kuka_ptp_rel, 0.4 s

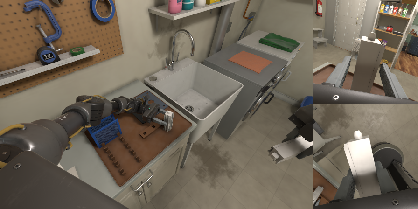R joints 123 34 -116 118 -72 21 40, 470 -241 1200, 0 0 -100, -74 -67 0, 35. L joints 55 30 -92 41 -5 81 -131, 582 183 978, -6 -100 -2, -100 6 0, 56. Torso joints 886. Base. Head 25 46. Camera 124 33 1583, 63 29 -72, 42 -91 0

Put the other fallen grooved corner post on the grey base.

R: PTP_REL {A1 0.00, A2 0.10, A3 -0.03, A4 0.02, A5 0.00, A6 -0.02, A7 -0.07}
R: GRIP(23.5)
L: PTP_REL {A1 1.47, A2 3.12, A3 -0.32, A4 0.53, A5 0.04, A6 2.65, A7 1.18}
